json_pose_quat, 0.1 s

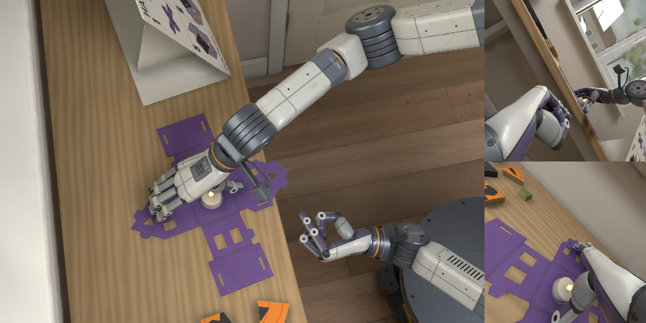R 687 -169 717, 2 1 -100, 99 17 2, 96, tips 15 -36 106, 21 130 107, 4 131 108, -13 131 105, -31 125 83. L 496 -115 685, 60 -77 22, -79 -62 0, 0, tips 21 -44 80, 18 -48 125, 6 -44 74, -10 -40 66, -22 -39 60. Camera 690 287 1835, -8 -43 -90, -98 21 -1
{"right": {"position": [0.687, -0.169, 0.717], "rotation": [0.003, 0.645, 0.764, 0.008], "gripper": 0.096, "thumb": [0.015, -0.036, 0.106], "index": [0.021, 0.130, 0.107], "middle": [0.004, 0.131, 0.108], "ring": [-0.013, 0.131, 0.105], "little": [-0.031, 0.125, 0.083]}, "left": {"position": [0.496, -0.115, 0.685], "rotation": [0.341, 0.560, -0.274, 0.704], "gripper": 0.000, "thumb": [0.021, -0.044, 0.080], "index": [0.018, -0.048, 0.125], "middle": [0.006, -0.044, 0.074], "ring": [-0.010, -0.040, 0.066], "little": [-0.022, -0.039, 0.060]}}

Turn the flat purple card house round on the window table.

{"right": {"position": [0.668, -0.167, 0.710], "rotation": [-0.001, 0.583, 0.812, 0.006], "thumb": [0.014, -0.036, 0.107], "index": [0.021, 0.129, 0.106], "middle": [0.005, 0.125, 0.111], "ring": [-0.012, 0.131, 0.105]}, "left": {"position": [0.497, -0.115, 0.684], "rotation": [0.341, 0.560, -0.273, 0.703], "thumb": [0.021, -0.044, 0.081], "index": [0.017, -0.048, 0.124], "middle": [0.006, -0.044, 0.075]}}
